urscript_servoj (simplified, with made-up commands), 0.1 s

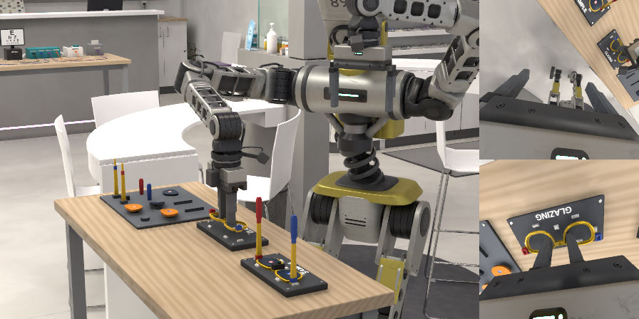R joints 100 22 -111 78 -76 76 -95, 516 -109 41, 0 0 -100, 55 84 0, 28. L joints 140 32 -117 84 -50 98 -135, 437 174 311, 0 0 -100, 0 -100 0, 110. Torso joints 388. Camera 1989 790 583, -84 -49 -23, -51 86 0
right: servoj([1.7530, 0.3888, -1.9413, 1.3609, -1.3338, 1.3198, -1.6524])
right: rq_move(191)
left: servoj([2.4413, 0.5553, -2.0388, 1.4691, -0.8701, 1.7054, -2.3548])
left: rq_move(0)
set_torso([0.388])

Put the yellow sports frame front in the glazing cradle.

right: servoj([1.7515, 0.3914, -1.9456, 1.3718, -1.3466, 1.3073, -1.6423])
right: rq_move(200)
